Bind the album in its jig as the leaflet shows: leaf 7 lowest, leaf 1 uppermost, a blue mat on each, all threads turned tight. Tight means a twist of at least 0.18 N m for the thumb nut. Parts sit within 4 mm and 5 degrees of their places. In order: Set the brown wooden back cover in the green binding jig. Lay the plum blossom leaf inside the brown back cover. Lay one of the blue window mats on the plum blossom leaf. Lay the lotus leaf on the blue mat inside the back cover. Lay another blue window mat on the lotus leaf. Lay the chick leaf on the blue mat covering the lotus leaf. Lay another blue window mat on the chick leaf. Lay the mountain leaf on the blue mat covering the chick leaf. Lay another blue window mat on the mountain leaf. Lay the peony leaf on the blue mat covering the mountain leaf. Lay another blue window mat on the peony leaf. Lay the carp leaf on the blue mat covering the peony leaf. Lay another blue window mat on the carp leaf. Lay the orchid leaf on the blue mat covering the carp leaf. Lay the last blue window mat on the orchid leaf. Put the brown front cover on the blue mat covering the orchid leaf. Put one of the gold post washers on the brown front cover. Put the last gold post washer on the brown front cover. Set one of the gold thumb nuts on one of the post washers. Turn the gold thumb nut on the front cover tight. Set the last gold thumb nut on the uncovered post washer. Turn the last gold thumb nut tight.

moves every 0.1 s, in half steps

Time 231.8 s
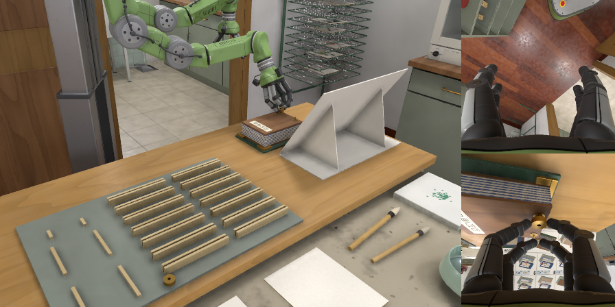C530 R552643589541583463567500574025t518482646i518522647m482509643r482490642e457591577 L501624700500600499404500529126t519574647i518426647m482426647r482574647e434581667

Rt500495500i500504500m500510502r500490502
Ri500503500m500511503r500489503
Ri500501500m500510503r500490503
Rt500498500m500506502r500494502
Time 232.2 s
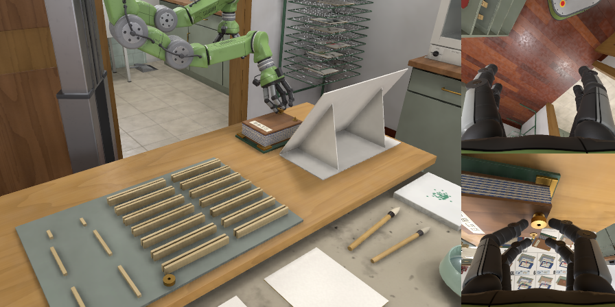C530 R552643589541583463567500574032t518477646i518525647m482521646r482479645e457591577 L501624700500600499404500529126t519574647i518426647m482426647r482574647e434581667

Rm500504501r500496501
Rr500498501
R501498498506480509500
R508498500516442525500
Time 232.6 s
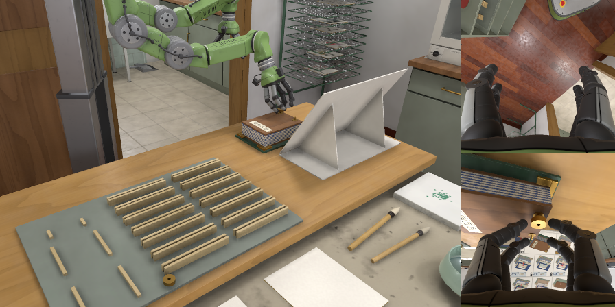C530 R553643589540586469559501581033t518476646i518524646m482523646r482476647e457591577 L501624701500600499404500529126t519574647i518426647m482426647r482574647e434581667

R511500502519414539500
R511502504516404543500
R510502506509402545500
R509504510501400547500
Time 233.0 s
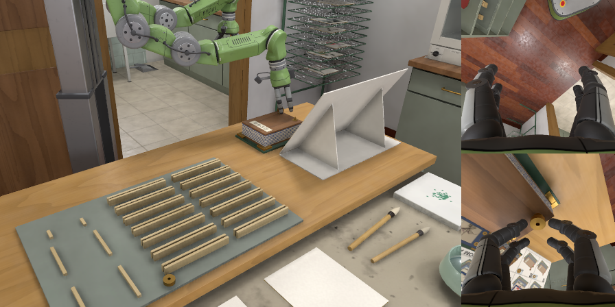C530 R554644591520598500494502600033t518476646i518524646m482524646r482476647e465586571 L500624700500600500404500529126t519574647i518426647m482426647r482574647e434581667

R503504514494400543500
R497502515491398531500
R491500514492396518500
R484496512496394507500
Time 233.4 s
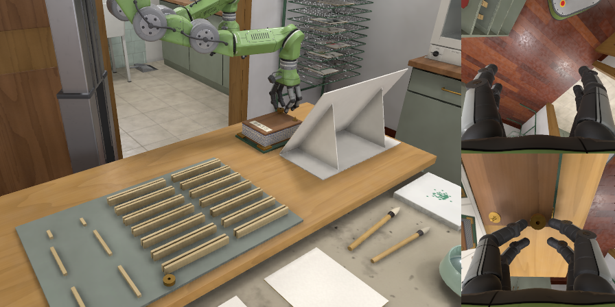C530 R554645594499600500428500569033t518476646i518524646m482524646r482476647e479577574 L501625701500600499404500529126t519574647i518426647m482426647r482574647e434581667

R481496509498392500500
R479498505500390500500
R480500501500390500500
R481500498500392500500
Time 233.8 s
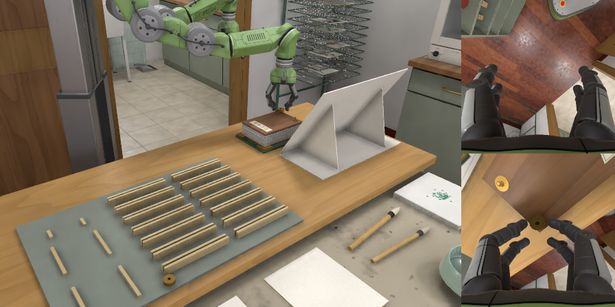C530 R550644595500600500400500498033t518476646i518524646m482524646r482476647e476580575 L500624700500600499404500529126t519574647i518426647m482426647r482574647e434581667

R483502496500392500500t500505500i500495500m500495500r500506500
R484500492500392500500t500511500i500489500m500490500r500511500
R486502491500414500500t500504500i500497500m500498500r500502500
R492500494502456500500t500507497i500488496m500489496r500512495
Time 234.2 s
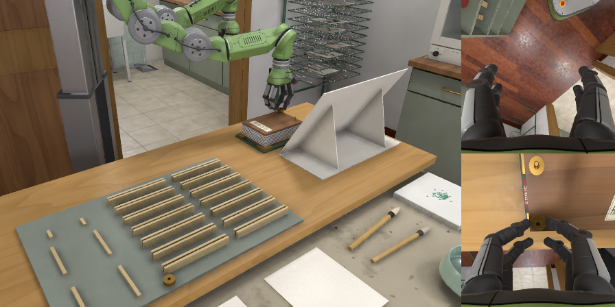C530 R547645594500600500423500437023t518481647i518520647m482518646r482483647e473584574 L501624700500600499404500529126t519574647i518426647m482426647r482574647e434581667

R500502500500514500500t500518491i500472486m500475487r500526486
R507502504500572500500t500528484i500459475m500462477r500538476e514490505
R514500507500610500500t500529484i500460475m500471481r500528481
R517500504500622500500t500530484i500459475m500471482r500528482
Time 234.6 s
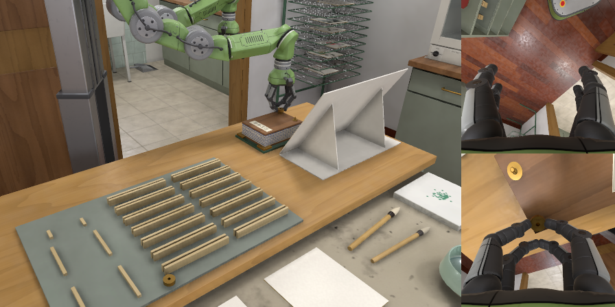C530 R550645595500600500401499485018t518483645i518517645m482505641r482496640e475582574 L501624700500600499404500529126t519574647i518426647m482426647r482574647e434581667

R516498500500624500500m500472482
R517498494500624498500
R516498490500624498500
R513498487500624500500e516484496
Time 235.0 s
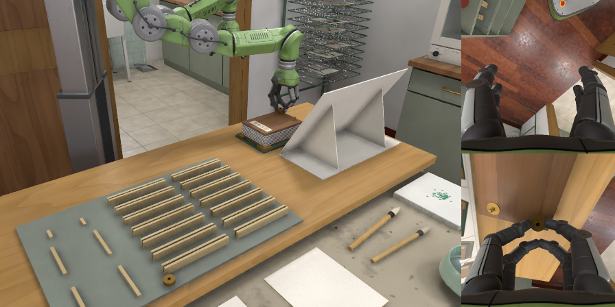C530 R553645594500600499426500567018t518484645i518517645m482505641r482496641e479577575 L500624700500600499404500529126t519574647i518426647m482426647r482574647e434581667

R508498484502622500500
R506498482500622500500
R502500481500622500500
R497498480500624498500
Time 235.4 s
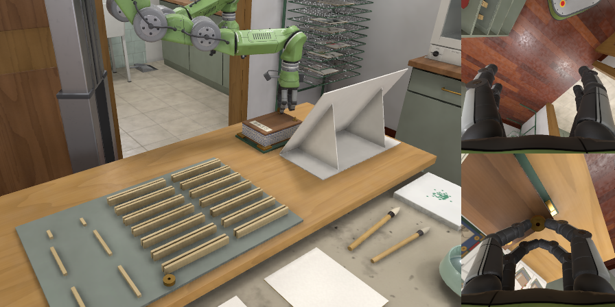C530 R555645591499600500505500600018t518484645i518517645m482505641r482496641e480574573 L501624700500600499404500529126t519574647i518426647m482426647r482574647e434581667

R493498479500624498500
R490500482500624500500
R486500483500622500500
R482500486500622500500e488498493
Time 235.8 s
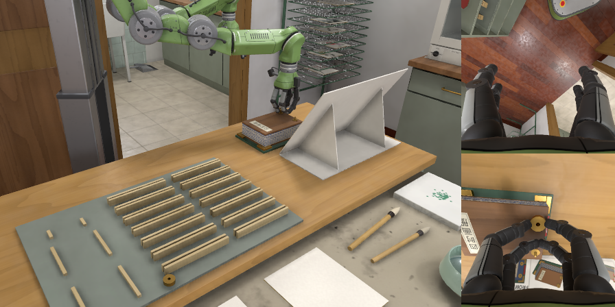C530 R553645587500600500580500560018t518484645i518517645m482505641r482496641e478573571 L500624700500600499404500529126t519574647i518426647m482426647r482574647e434581667

R481500490500624500500e486502495
R480498494500624500500
R479498499500624500500
R478500503500624500500
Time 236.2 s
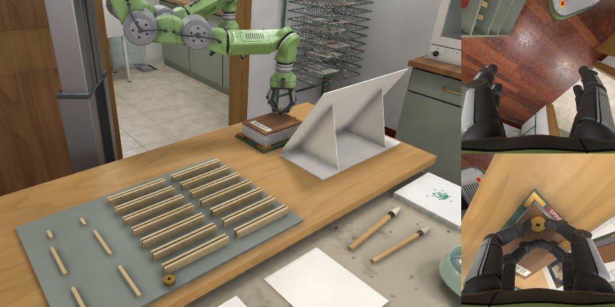C530 R549646586500600500597500475018t518484645i518517645m482505641r482496641e474573570 L500624700500600499404500529126t519574647i518426647m482426647r482574647e434581667

R481500507500622500500e488498503
R482500510500624500500e491506504
R484500512500624500500
R487500515500624500500e497498507
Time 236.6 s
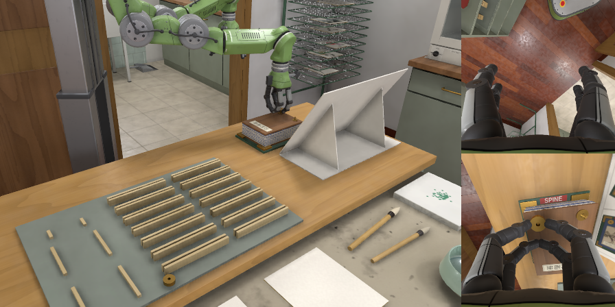C530 R546646589500600500542500409018t518484645i518517645m482505641r482496641e471573571 L500624700500600499404500529126t519574647i518426647m482426647r482574647e434581667

R494500516500622500500e502498508
R498500517500622500500e508496508
R501498512502598500500t500515494i500477490m500484492r500515492e508498506
R499498506502550500500t500501500i500499500m500499500r500501500e507502503
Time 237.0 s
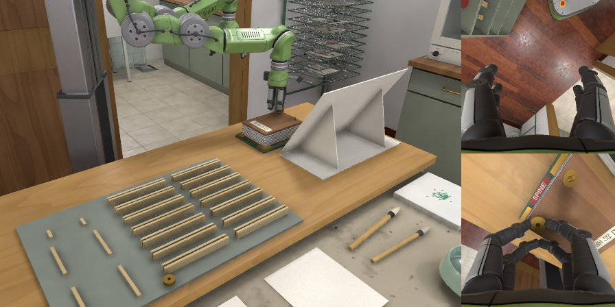C530 R546646592500600500469500405019t518483645i518517646m482506642r482496642e472572572 L500624701500600499404500529126t519574647i518426647m482426647r482574647e434581667

R498498500500514500500t500499500i500501500m500501500r500499500
Rt500499500i500501500r500499500
Rt500499499i500501499m500501499r500499499
Rt500498500i500502500m500502500r500498500
Rt500497500i500503500m500503500r500497500
hold
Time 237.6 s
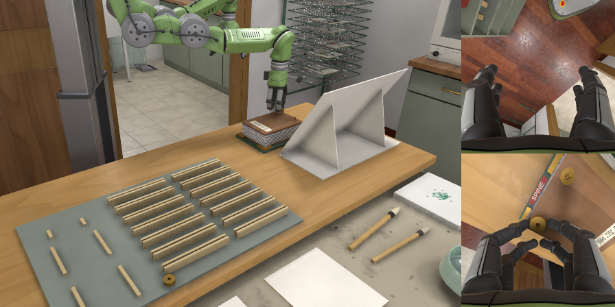C530 R546646592500600500467500405027t518478646i518522646m482510642r482491642e472572573 L501624700500600499404500529126t519574647i518426647m482426647r482574647e434581667

Rm500508502r500491502
Rm500510503r500489503
Rt500499501i500501501m500510504r500489504
Rm500507503r500492503
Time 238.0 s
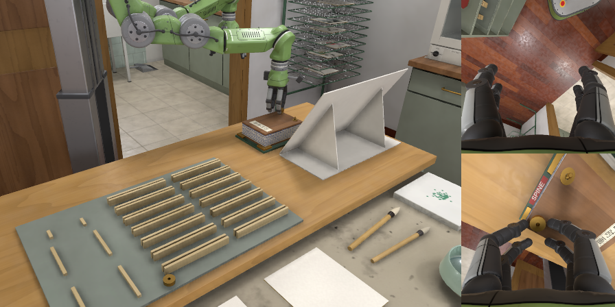C530 R546646592500600500467500405030t518477646i518523646m482520646r482480646e472572573 L501624700500600499404500529126t519574647i518426647m482426647r482574647e434581667

hold
Rt501499500m500503500
Rm500502500r500498500
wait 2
R495498497
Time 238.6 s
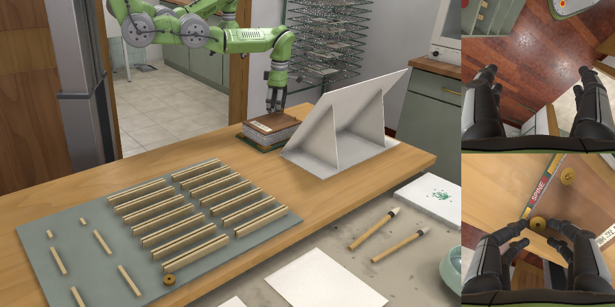C530 R546645592500600500467500405032t519476646i518524647m482524646r482476646e472572573 L501624700500600499404500529126t519574647i518426647m482426647r482574647e434581667

R495498495
hold
R500496498
hold
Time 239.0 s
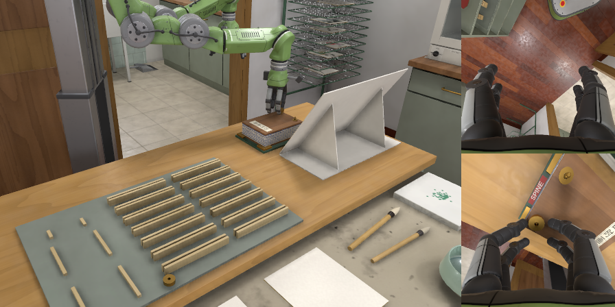C530 R546645592500600500467500405032t519476646i518524647m482524646r482476646e471573572 L500624700500600499404500529126t519574647i518426647m482426647r482574647e434581667

R498498499500496500500
R496496493500456500500
R497492486502410500500
R500494482502382500500
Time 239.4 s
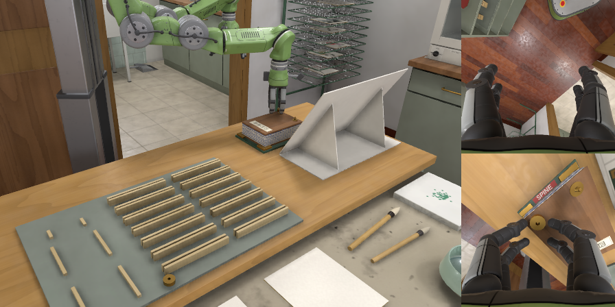C530 R546644590500600500509500400032t519476646i518524647m482524646r482476646e471573572 L501624700500600499404500529126t519574647i518426647m482426647r482574647e434581667

R503498479500378500500
R506500480500376500500
R510498483500376500500
R513498487500378500500
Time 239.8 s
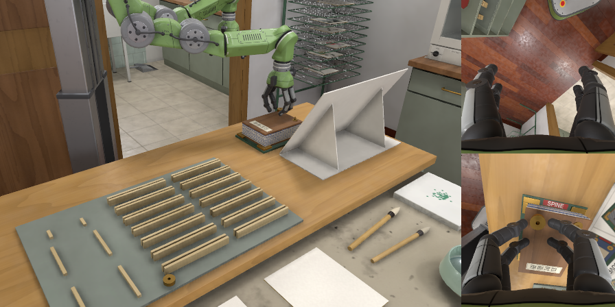C530 R548644587500600500583500444032t519476646i518524647m482524646r482476646e472576570 L501624700500600499404500529126t519574647i518426647m482426647r482574647e434581667

R516498490500378500500
R517498494500376500500
R518498498500376498500
R515498505500378500500
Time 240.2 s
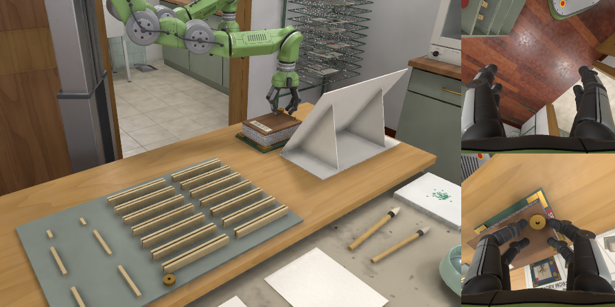C530 R552645586500600500596500528032t519476646i518524647m482524646r482476646e476576570 L501624700500600499404500529126t519574647i518426647m482426647r482574647e434581667

R514498509500378500500
R513498511502376500500
R510500514502376500500
R506498517500378498500
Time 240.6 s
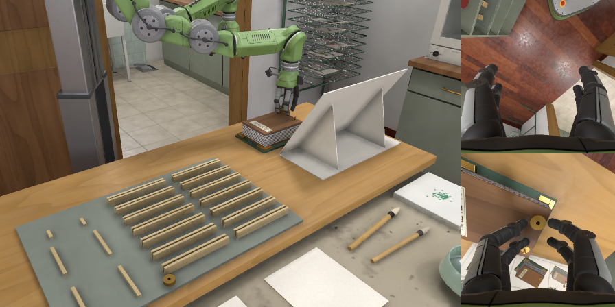C530 R555645589499600500539500592032t519476646i518524647m482524646r482476646e479576572 L501624700500600499404500529126t519574647i518426647m482426647r482574647e434581667

R502498518500378498500
R498498517500376500500
R494498518500376500500
R490498517500378500500
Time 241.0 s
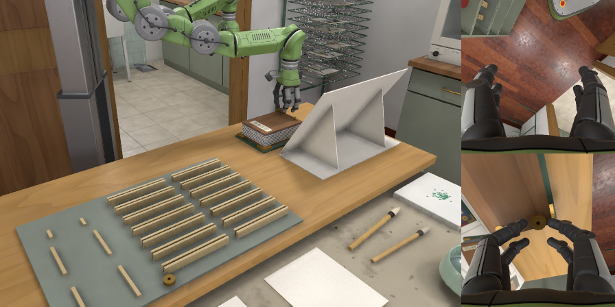C530 R555645593500600500453500588032t519476646i518524647m482524646r482476646e480577574 L501624700500600499404500529126t519574647i518426647m482426647r482574647e434581667

R485498514500378500500
R482498510500378500500
R479500507500376500500
R479498505502376500500
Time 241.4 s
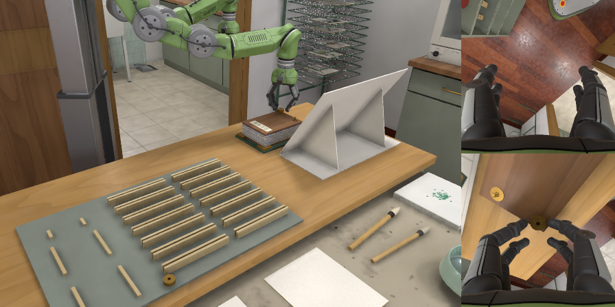C530 R551644595500600500402500520032t519476646i518524647m482524646r482476646e477581575 L501624700500600499404500529126t519574647i518426647m482426647r482574647e434581667

R477498499502378500500t500502500i500498500m500498500r500502500
R480500494500378500500t500507500i500492500m500492500r500507500
R481502490500382500500t500509500i500492500m500492500r500508500
R487502491500422500500t500507498i500489497m500489497r500511497
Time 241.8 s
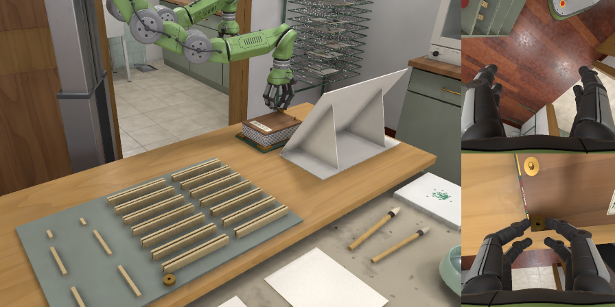C530 R548645594500600500420500440021t519482647i518519647m482517646r482483646e474585574 L500624700500600499404500529126t519574647i518426647m482426647r482574647e434581667

R495502495500472500500t500517492i500473487m500475488r500525488
R502502501500538500500t499527485i500461476m500464478r500536478
R510502508500590500500t499529484i500459474m500470480r500530480
R516502506500618500500t500531483i500458473m500472481r500528481
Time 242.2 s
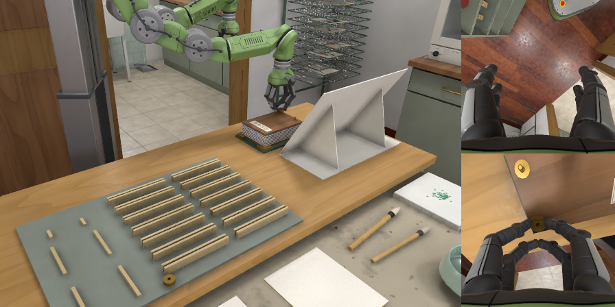C530 R549645595500600500404500472017t518484645i518517646m482505641r482495641e474584574 L501624700500600499404500529126t519574647i518426647m482426647r482574647e434581667

R517500502500624500500t500530484r500528482
R518500498500624500500i500457473
R517500494500622500500
R514500490502622500500
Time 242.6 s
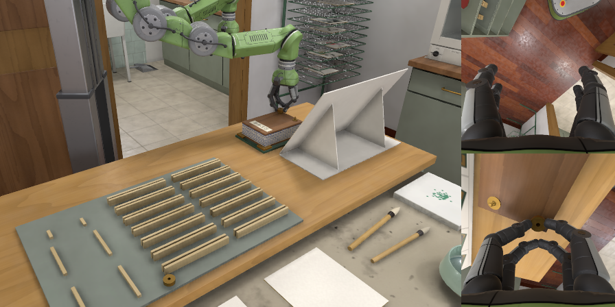C530 R553645594499600500417500556017t518484645i518517646m482505641r482495641e478579575 L500624700500600499404500529126t519574647i518426647m482426647r482574647e434581667

R513500487501624498500
R510500483500624500500
R508500482500622500500
R503500479500624500500
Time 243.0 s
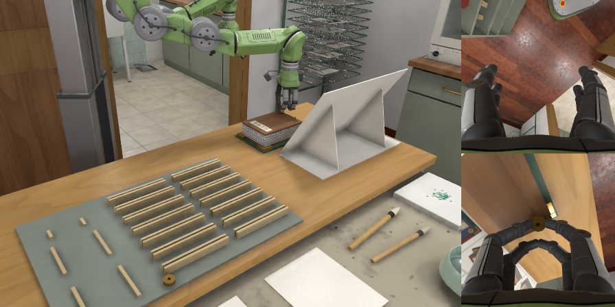C530 R555645591499600500491500600017t518484645i518517646m482505641r482495641e480575573 L500624700500600499404500529126t519574647i518426647m482426647r482574647e434581667

R499500480500624498500
R495500479500624498500
R491500480500622500500
R488500482500622500500
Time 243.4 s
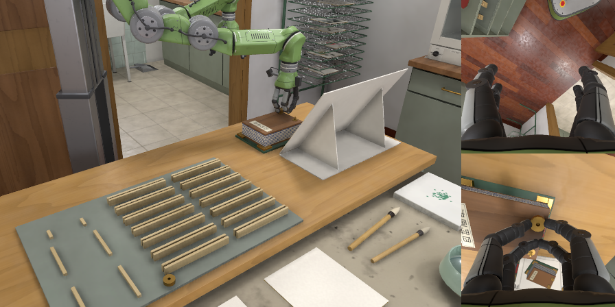C530 R553645588499600500571500570017t518484645i518517646m482505641r482495641e479574571 L500624701500600499404500529126t519574647i518426647m482426647r482574647e434581667

R484500485500624500500
R481500490500624500500
R480500492500624500500
R479500497498624500500
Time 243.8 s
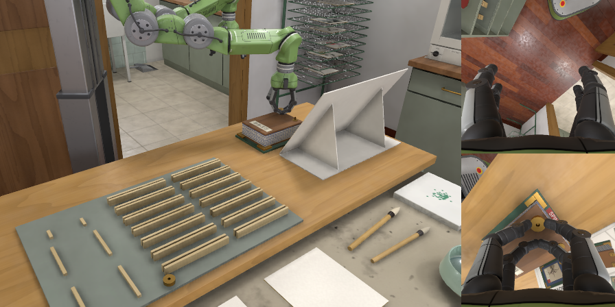C530 R550645586500600501599500489017t518484645i518517646m482505641r482495641e476572570 L500624701500600499404500529126t519574647i518426647m482426647r482574647e434581667

R480500501498624500500
R481500507500622500500
R481500509500624500500t501530484i499458473
R484500512500624500500i499458473
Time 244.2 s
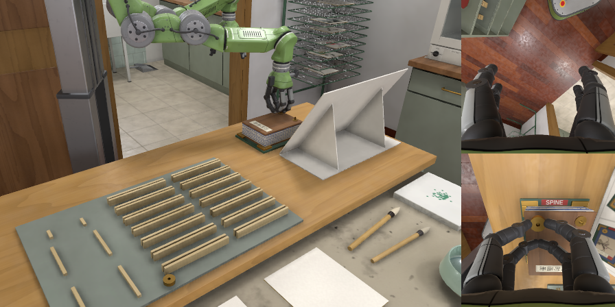C530 R547645588500600500554500416017t519484645i518517646m482505641r482495641e473569571 L501624700500600499404500529126t519574647i518426647m482426647r482574647e434581667

R489500515500622500500i499458473
R494500516500622500500i499458473
R498500517500618502500t500524488i499464481m500477486r500523486
R500500510500580502500t500510497i499485495m500490496r500510496
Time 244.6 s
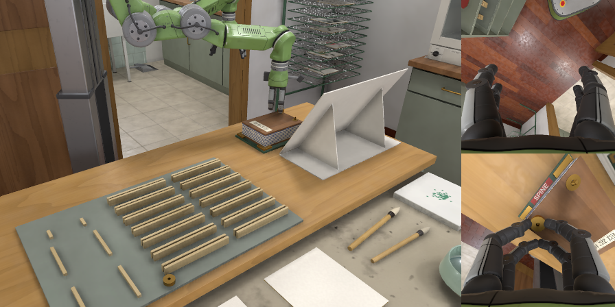C530 R546645592500600500474500404018t519484645i518517646m482505641r482495641e473565572 L500624700500600499404500529126t519574647i518426647m482426647r482574647e434581667

R499500502500534500500t500499500i500500501m500500501r500500501
R498500499t500499500i500501500m500501500r500499500
Rt500499499i500501499m500501499r500499499
Rt500499500i500502499m500501499r500499499
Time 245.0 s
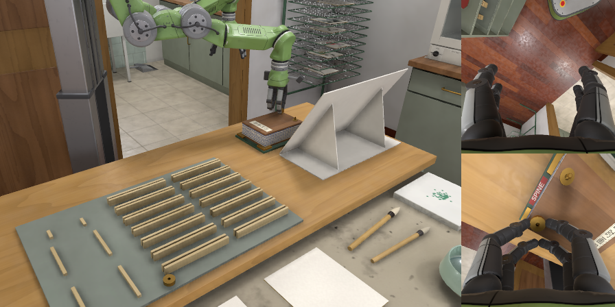C530 R546646592500600500467500406023t519481645i518519646m482507642r482493642e473565573 L500624700500600499404500529126t519574647i518426647m482426647r482574647e434581667

Rt500496500i500504500m500505500r500494500
Rt500494501i500505501m500511503r500489503
Ri500503501m500513504r500487504
Rt499499500m500511503r500490503
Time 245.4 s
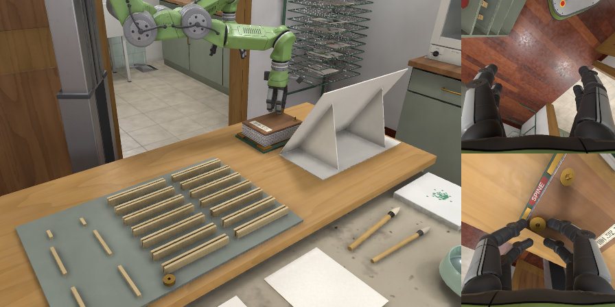C530 R546646592500600500467500406032t519475646i518523647m482518645r482481645e473565573 L501624700500600499404500529126t519574647i518426647m482426647r482574647e434581667

Rt499501500i500501500r500494502
Rm500504501r500496501
hold
hold
R496496491500450500500
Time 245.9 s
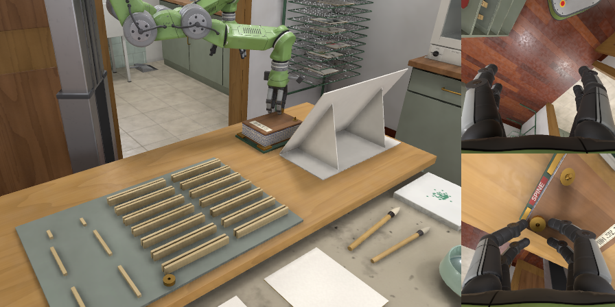C530 R546646592500600500467500406032t518476646i518524647m482523646r482477646e473565573 L501624700500600499404500529126t519574647i518426647m482426647r482574647e434581667

R494492483500402500500
R497494480500380500500
R503496479500378500500
R506500480500376500500
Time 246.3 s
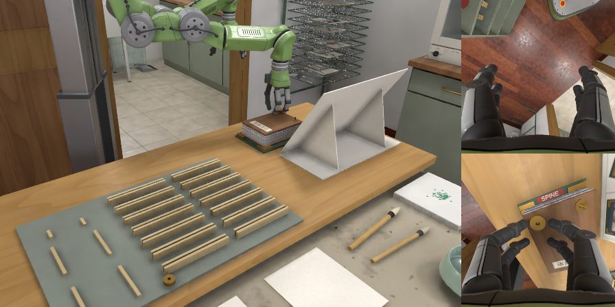C530 R546645589500600500543500410032t518476646i518524647m482524646r482476646e472568571 L500624700500600499404500529126t519574647i518426647m482426647r482574647e434581667

R511498485502376500500
R514500489500378500500
R516498490500378500500
R517498494500376500500
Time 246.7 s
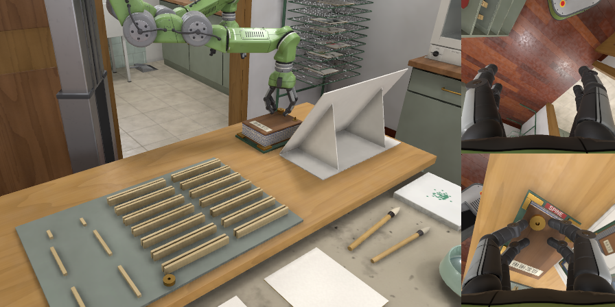C530 R549645586499600500597501476032t518476646i518524647m482524646r482476646e475570570 L501624700500600499404500529126t519574647i518426647m482426647r482574647e434581667

R518498498502376500500
R515498505500376500500
R514498509500378498500
R513498511500378498500
